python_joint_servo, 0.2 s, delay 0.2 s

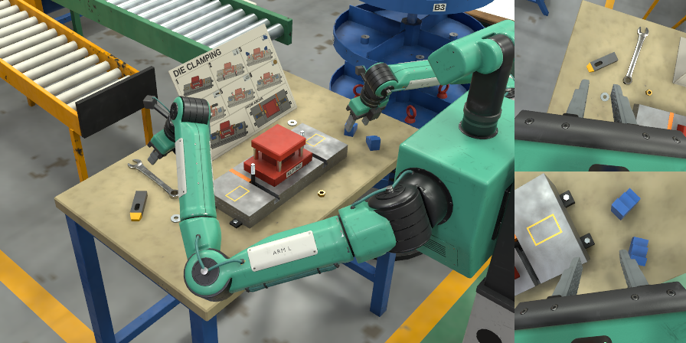R joints 68 56 -70 129 -122 97 83, 519 -256 109, 37 -11 -92, -28 -96 1, 54. L joints 62 47 -36 102 -130 97 38, 694 359 245, 57 6 -82, 10 -99 0, 32. Torso joints 655. Base. Camera -400 1186 1245, 53 -58 -62, -74 -67 -1
right.servo_j([1.184, 0.976, -1.223, 2.248, -2.124, 1.687, 1.450])
right.gripper.move(0.054)
left.servo_j([1.075, 0.824, -0.635, 1.779, -2.271, 1.699, 0.659])
left.gripper.move(0.032)
torso.move(0.655)
base.move(0.000, 0.000, 0.000)

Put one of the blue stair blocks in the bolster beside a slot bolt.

right.servo_j([1.086, 1.060, -1.242, 2.315, -2.263, 1.766, 1.783])
left.servo_j([1.075, 0.823, -0.635, 1.778, -2.272, 1.699, 0.659])
